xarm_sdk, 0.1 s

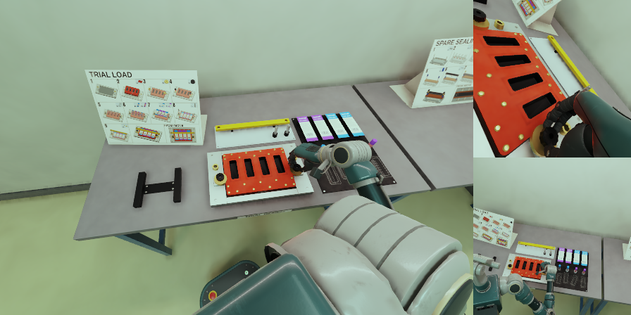R 310 -413 941, 0 1 -100, 99 11 0, 19, tips 8 30 122, 25 63 125, 6 65 125, -10 42 56, -22 42 51. Base. Head -30 56. Camera 112 -39 1541, 48 -28 -83, -50 -87 0
arm.set_servo_cartesian([310.2, -412.8, 941.1, 179.7, -0.3, 96.4])
arm.set_gripper_position(168)
arm.move_thumb(8.0, 30.0, 122.3)
arm.move_index(24.7, 62.6, 124.7)
arm.move_middle(5.5, 65.2, 124.7)
arm.move_ring(-9.8, 42.2, 56.1)
arm.move_little(-22.0, 41.8, 51.0)
base.move(0.0, 0.0, 0.0)
head.move(-29.9, 56.1)

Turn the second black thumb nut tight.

arm.set_servo_cartesian([309.8, -414.9, 941.6, 180.0, 0.0, 89.9])
arm.set_gripper_position(35)
arm.move_thumb(27.3, 65.4, 105.1)
arm.move_index(20.2, 42.2, 116.4)
arm.move_middle(5.0, 42.9, 113.3)
arm.move_ring(-9.9, 42.7, 56.0)
arm.move_little(-21.5, 41.3, 51.0)
base.move(-0.1, 0.0, 0.0)
head.move(-29.7, 56.0)
